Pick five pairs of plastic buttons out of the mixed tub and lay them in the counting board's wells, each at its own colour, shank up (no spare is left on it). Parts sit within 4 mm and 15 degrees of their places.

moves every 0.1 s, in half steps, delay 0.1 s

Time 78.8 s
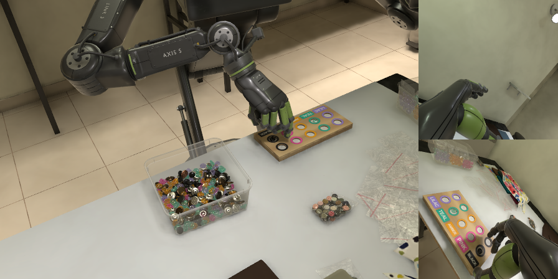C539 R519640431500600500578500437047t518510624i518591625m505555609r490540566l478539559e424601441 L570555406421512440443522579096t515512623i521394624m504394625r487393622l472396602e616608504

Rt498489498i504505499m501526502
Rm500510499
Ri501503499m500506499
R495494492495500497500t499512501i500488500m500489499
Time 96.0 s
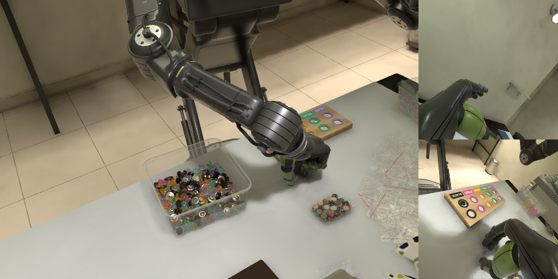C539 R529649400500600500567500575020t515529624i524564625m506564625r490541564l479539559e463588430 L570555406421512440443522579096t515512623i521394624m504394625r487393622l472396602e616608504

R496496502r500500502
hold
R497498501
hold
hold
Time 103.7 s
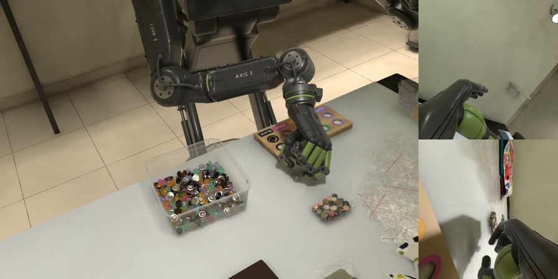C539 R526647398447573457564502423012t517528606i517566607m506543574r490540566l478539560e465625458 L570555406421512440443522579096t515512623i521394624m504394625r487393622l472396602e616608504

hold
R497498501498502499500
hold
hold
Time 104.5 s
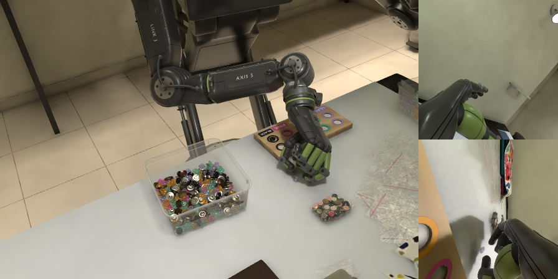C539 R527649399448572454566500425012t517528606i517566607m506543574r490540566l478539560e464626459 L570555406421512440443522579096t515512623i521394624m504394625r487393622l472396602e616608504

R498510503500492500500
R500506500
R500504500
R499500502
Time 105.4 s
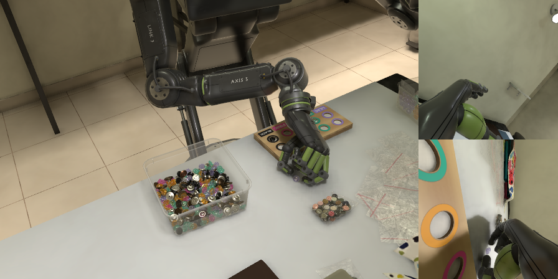C539 R527652399451572451571500429008t517530606i518564607m506543574r490540566l478539560e461627460 L570555406421512440443522579096t515512623i521394624m504394625r487393622l472396602e616608504

Ri500495500
Rt500501500
Rt500502500i500495500
Rt500503500i500495500
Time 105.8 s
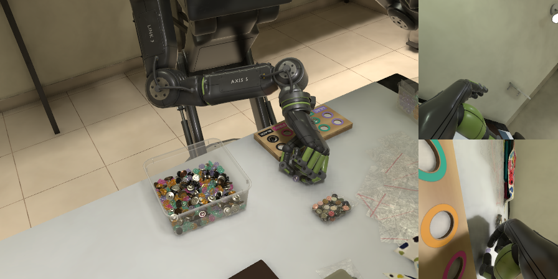C539 R527652399451572451571500429003t517533606i518559608m506543574r490540566l478539560e461627460 L570555406421512440443522579096t515512623i521394624m504394625r487393622l472396602e616608504

Rt500503500i500495500
Rt500499500i500499499
Rt501502498i501497497m500500498r500500498l501500498
Ri501497497m500500497r500500497l501500497
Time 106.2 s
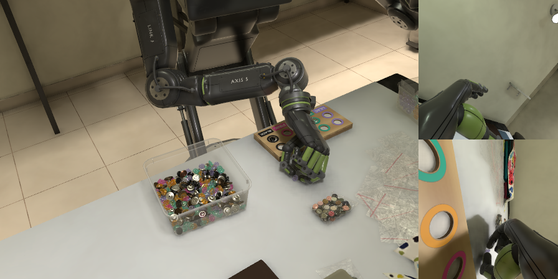C539 R527652399451572451571500429001t517534607i518557608m506543574r490540566l478539560e461627459 L570555406421512440443522579096t515512623i521394624m504394625r487393622l472396602e616608504

Rt501504498i501496498m500500497r500500497
Rt500504498m500500497r500500497l501500497
Rm500500497r500500497
Rm500500497r500500497l500500498
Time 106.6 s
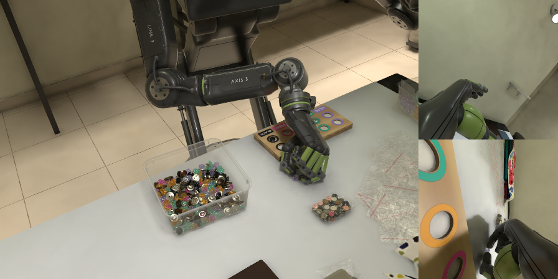C539 R527652399451572451571500429001t518534606i519557608m506543570r490540562l479539556e461627460 L570555406421512440443522579096t515512623i521394624m504394625r487393622l472396602e616608504

Rm500500497r500500497l500500498
hold
Rm500500497r500501498l500501498
hold
R497496501
R497492501m500501499r500502499l500501499
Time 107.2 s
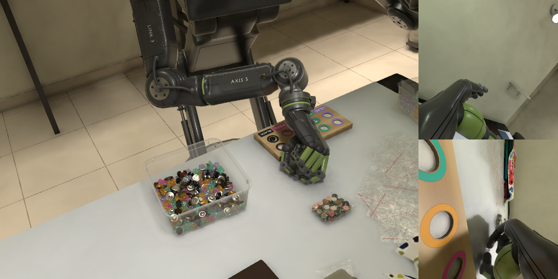C539 R527652399451572451571500429001t518534606i519557608m506544565r490541558l479540553e461627460 L570555406421512440443522579096t515512623i521394624m504394625r487393622l472396602e616608504

R497486501501502498500
R499482502503504495500
R499482502512512479500
R497484501523522465500
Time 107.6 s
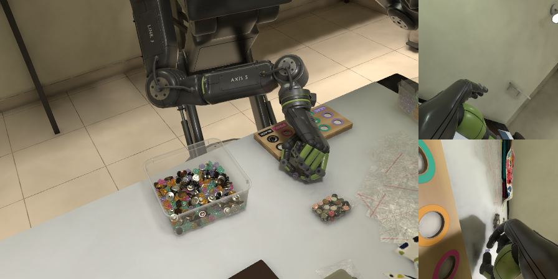C539 R527650399451573452570500428002t518534606i519557608m506544564r490542557l478541552e461627459 L570555406421512440443522579096t515512623i521394624m504394625r487393622l472396602e616608504

R496484500528528456500e508502507
R496486500529530454500e504502505
R496486500529532454500e493496491
R496488500529532454500e478488478
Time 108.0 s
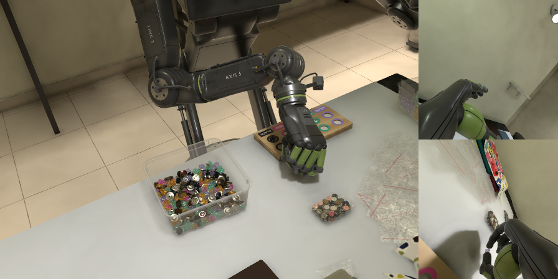C539 R527648400466590472556496417002t518534606i519557608m506544564r490542557l478541552e463627461 L570555406421512440443522579096t515512623i521394624m504394625r487393622l472396602e616608504

R496488500526528460500e469484475
R495492501522522467500e470488480
R497494501512512479500e481494489
R497496501
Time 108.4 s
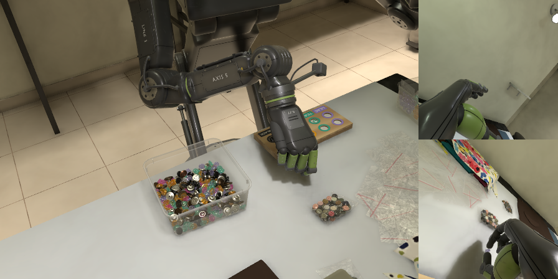C539 R527646400494600496535499407002t518534606i519557608m506544564r490542557l478541552e457625456 L570555406421512440443522579096t515512623i521394624m504394625r487393622l472396602e616608504

hold
hold
R508496514495492492500e482500499
R521494531491480483500t499503499m500500501e462502501
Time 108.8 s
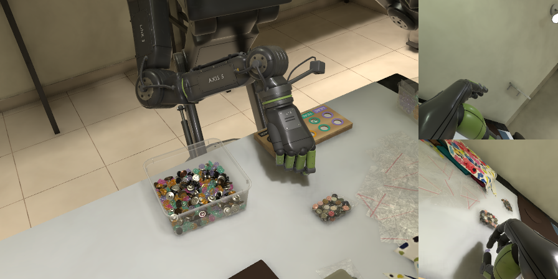C539 R528646400500600500532500405002t518534606i519557608m506544564r490542557l478541552e456625456 L570555406421512440443522579096t515512623i521394624m504394625r487393622l472396602e616608504

R534492548488468472500i500496498r499500501l500500501e451510515
R545492561486456464500m500500502
R548494572491448467500t500502499i500497499r500499502
R548498580497444473500m500500502l501499501
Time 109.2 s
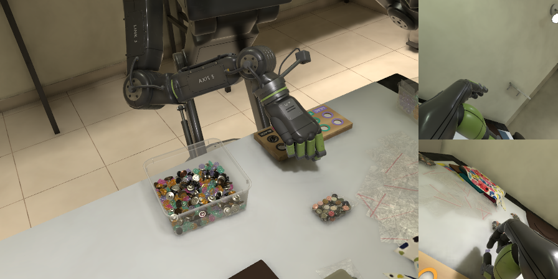C539 R536644409519598493551484415002t517534606i518557608m506544565r490542558l478541553e447627459 L570555406421512440443522579096t515512623i521394624m504394625r487393622l472396602e616608504

R551498583503440479500
R547500586509438484500
R541500584517440491500
R536502581522442502500r500500501l500500501
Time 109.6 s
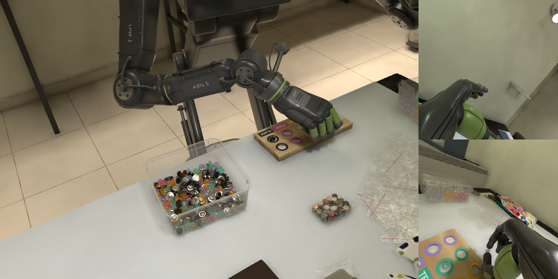C539 R548644427535593507579475444002t517534606i518557608m506544567r490541559l479540554e442626458 L570555406421512440443522579096t515512623i521394624m504394625r487393622l472396602e616608504

R531502574529448515500t500503499i501497498m500500501
R525504568533454522500i500498499
R518502552531464523500t500503501i500496501m500499507r500499506l500499505
R511500537521476519500t500503501i500497501
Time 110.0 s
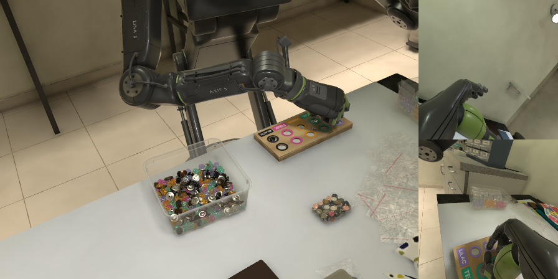C539 R554645443523591533595487470000t517536606i519554607m506544567r490541560l478540554e450620450 L570555406421512440443522579096t515512623i521394624m504394625r487393622l472396602e616608504

R503498518510488511500t500504501
Rt500504500
Rt500500499
Rt501502498i501496498m500501499r500500498l501500499
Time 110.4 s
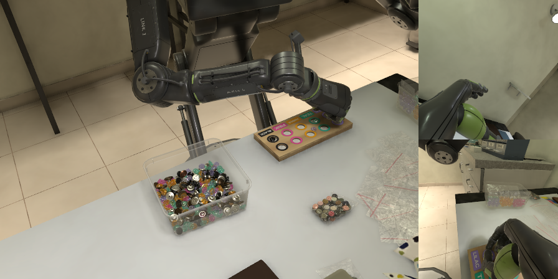C539 R556645450507587548599500485000t517540607i519552608m506543574r490540566l478539559e457617447 L570555406421512440443522579096t515512623i521394624m504394625r487393622l472396602e616608504

Rm500500497r500500497l501500498
R497498501499502502500t500502499r500500498
R491496495494512503500t500499500i500502500m500500499
R484494491486526508500t500493501i499510500m500500502r500500501l500500501
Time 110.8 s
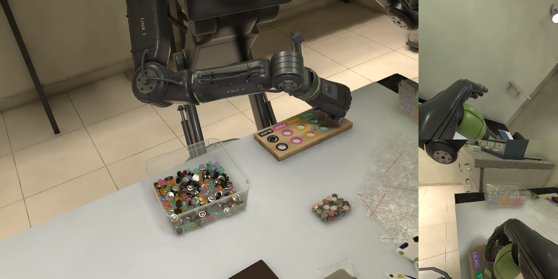C539 R556645450507588547598501483000t518539606i520551608m506543571r490540564l479539557e457617447 L570555406421512440443522579096t515512623i521394624m504394625r487393622l472396602e616608504

R477492484480540514500t500489500i498514500r500500502l500500502
R471488478474552517500t500490500i498512500m500500503
R469490475471558518500
R471494474471560518500
